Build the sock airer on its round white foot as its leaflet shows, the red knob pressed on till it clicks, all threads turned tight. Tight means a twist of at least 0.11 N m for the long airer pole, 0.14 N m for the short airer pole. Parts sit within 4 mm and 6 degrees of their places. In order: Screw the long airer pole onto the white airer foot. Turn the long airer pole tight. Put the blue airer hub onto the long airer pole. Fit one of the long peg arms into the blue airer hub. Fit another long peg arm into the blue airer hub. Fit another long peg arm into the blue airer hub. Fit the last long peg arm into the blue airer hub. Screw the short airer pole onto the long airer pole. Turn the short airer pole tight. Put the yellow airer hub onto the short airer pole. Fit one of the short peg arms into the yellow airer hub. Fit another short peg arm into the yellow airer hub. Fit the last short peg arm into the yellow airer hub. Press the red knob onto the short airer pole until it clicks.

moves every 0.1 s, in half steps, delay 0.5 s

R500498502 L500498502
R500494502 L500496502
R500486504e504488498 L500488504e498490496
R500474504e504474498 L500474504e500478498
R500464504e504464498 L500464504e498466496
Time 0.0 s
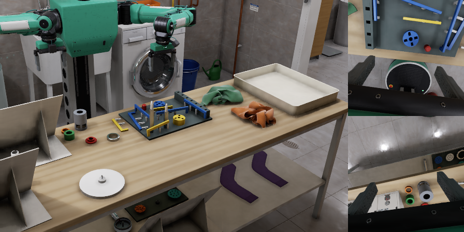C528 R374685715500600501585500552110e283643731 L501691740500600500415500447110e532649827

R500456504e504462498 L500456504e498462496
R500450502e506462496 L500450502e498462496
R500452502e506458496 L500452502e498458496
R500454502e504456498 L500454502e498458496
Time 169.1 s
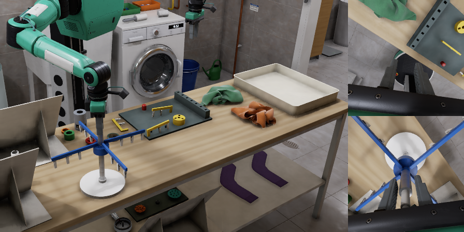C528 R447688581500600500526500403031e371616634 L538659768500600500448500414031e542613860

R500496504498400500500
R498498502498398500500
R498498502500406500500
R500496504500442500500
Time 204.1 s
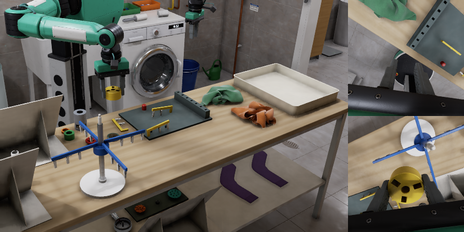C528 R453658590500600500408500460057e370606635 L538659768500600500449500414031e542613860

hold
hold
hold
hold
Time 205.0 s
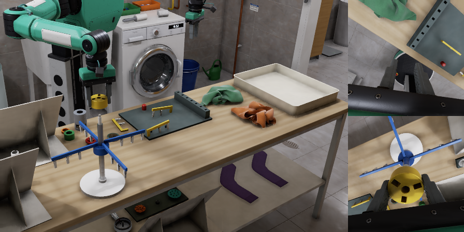C528 R447661581500600500409500459057e370607635 L538659768500600500448500414031e542613860

R498500504
R498504504
R498506502
R498508502
R500508504
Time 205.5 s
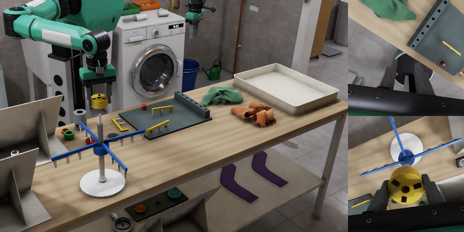C528 R447661581500600500409500459057e370607635 L538659768500600500448500414031e542613860

R498506504
R498506504
R498506504
R498508504
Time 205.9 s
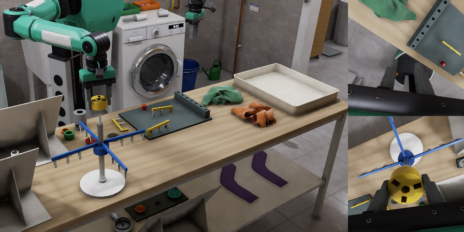C528 R447663581500600500409500459057e370608635 L538659768500600500449500414031e542613860

R498508502
R500508502
R500506504
R498506504
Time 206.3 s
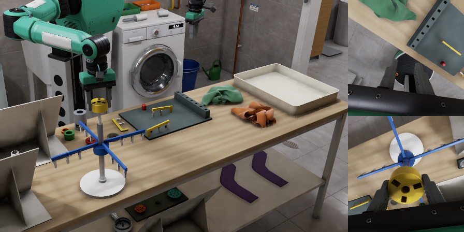C528 R447665581500600500409500459057e369608635 L538659768500600500448500414031e542613860

R498506504
R500506504
R500508504
R498508502
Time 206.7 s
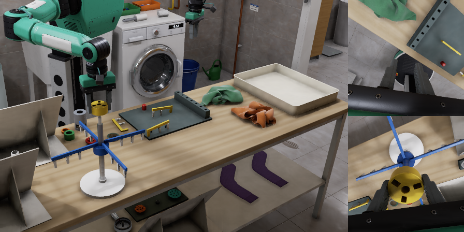C528 R447668581500600500409500459057e370609635 L538659768500600500449500414031e542613860

R498508502
R498506504
R500506504
R500506504
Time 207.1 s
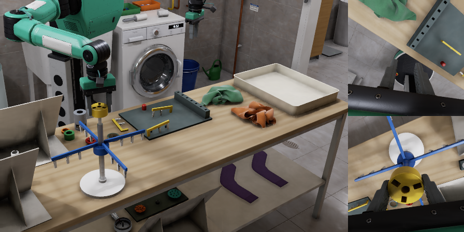C528 R447670581500600500409500459057e370610635 L538659768500600500449500414031e542613860

R500508504
R498508502
R498506502
R498506504
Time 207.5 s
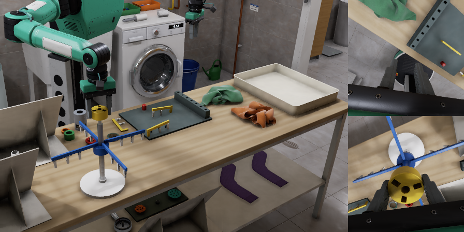C528 R447673581500600500409500459057e370610635 L538659768500600500449500414031e542613860

R498508504
R498508504
R500506504
R500506504
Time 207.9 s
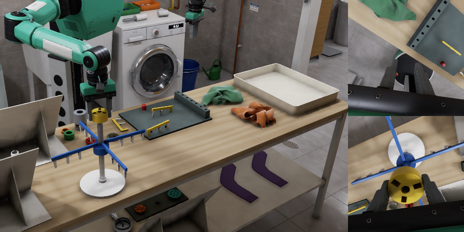C528 R447675581500600500409500459057e370611635 L538659768500600500449500414031e542613860

R500508502
R498508502
R498506504
R498504504
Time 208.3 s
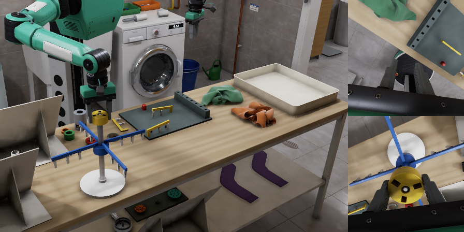C528 R447677581500600500409500459057e370612635 L538659768500600500449500414031e542613860

hold
R500496502
hold
hold
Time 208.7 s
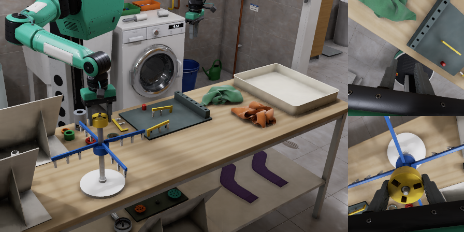C528 R447679581501600500409500459057e370612635 L538659768500600500448500414031e542613860

R498496504
hold
hold
R500498504500500500517
